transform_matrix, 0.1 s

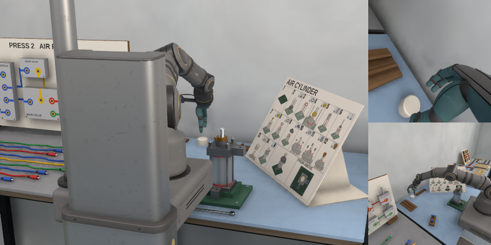R 696 104 867, -1 0 -100, 97 25 -1, 52, tips 12 7 105, 18 72 105, 3 72 105. Base. Camera -1068 -485 1414, 90 34 -27, 34 -94 -2
matrix: -0.250 0.968 -0.008 0.696 0.968 0.250 0.002 0.104 0.004 -0.007 -1.000 0.867; gripper: 0.052; thumb: 0.012 0.007 0.105; index: 0.018 0.072 0.105; middle: 0.003 0.072 0.105
base: 0.000 0.000 0.000

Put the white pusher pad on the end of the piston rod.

matrix: -0.251 0.968 -0.004 0.697 0.968 0.251 0.003 0.105 0.004 -0.003 -1.000 0.862; gripper: 0.051; thumb: 0.012 0.008 0.105; middle: 0.003 0.071 0.105
